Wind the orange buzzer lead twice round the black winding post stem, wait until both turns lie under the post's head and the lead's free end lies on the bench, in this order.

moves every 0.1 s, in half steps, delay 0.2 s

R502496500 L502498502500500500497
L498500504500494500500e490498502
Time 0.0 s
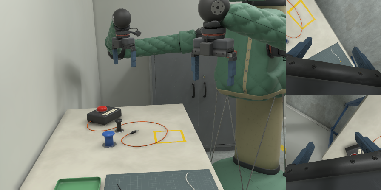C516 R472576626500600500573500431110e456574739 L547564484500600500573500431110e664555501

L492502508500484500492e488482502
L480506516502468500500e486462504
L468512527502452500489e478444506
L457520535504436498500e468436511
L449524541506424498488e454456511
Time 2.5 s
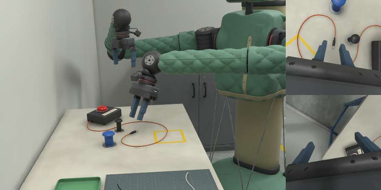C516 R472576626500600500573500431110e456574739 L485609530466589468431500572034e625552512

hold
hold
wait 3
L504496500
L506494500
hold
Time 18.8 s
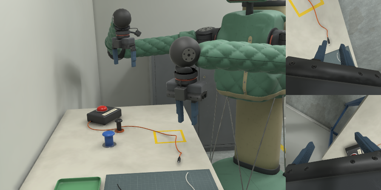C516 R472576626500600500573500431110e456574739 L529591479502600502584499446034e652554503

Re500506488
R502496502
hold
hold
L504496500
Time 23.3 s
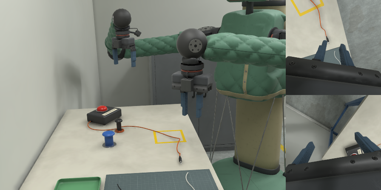C516 R472576626500600500573500431110e456574739 L531588479500600500586500449034e655552503

hold
hold
hold
hold
hold
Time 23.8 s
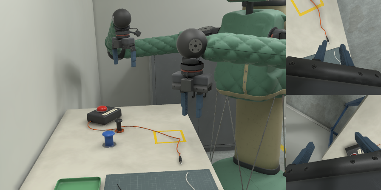C516 R472576626500600500573500431110e456574739 L531588479500600500586500449034e655552503

hold
hold
hold
hold
hold
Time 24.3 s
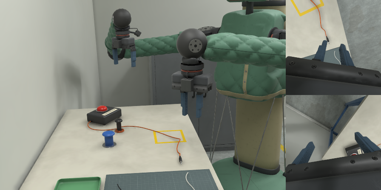C516 R472576626500600500573500431110e456574739 L531588479500600500586500449034e655552503

hold
hold
hold
hold
hold
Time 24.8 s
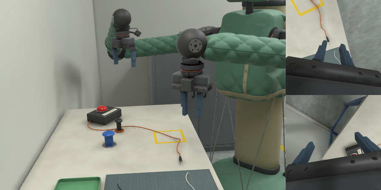C516 R472576626500600500573500431110e456574739 L531588479500600500586500449034e655552503

hold
hold
hold
hold
hold
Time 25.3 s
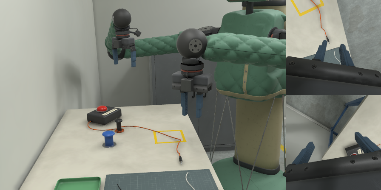C516 R472576626500600500573500431110e456574739 L531588479500600500586500449034e655552503

hold
hold
hold
hold
hold
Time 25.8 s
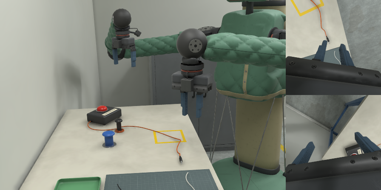C516 R472576626500600500573500431110e456574739 L531588479500600500586500449034e655552503

hold
hold
hold
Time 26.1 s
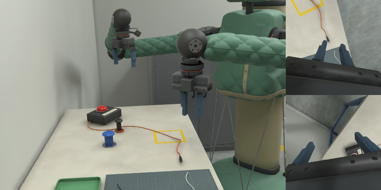C516 R472576626500600500573500431110e456574739 L531588479500600500586500449034e655552503

hold
hold
hold
hold
hold
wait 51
done
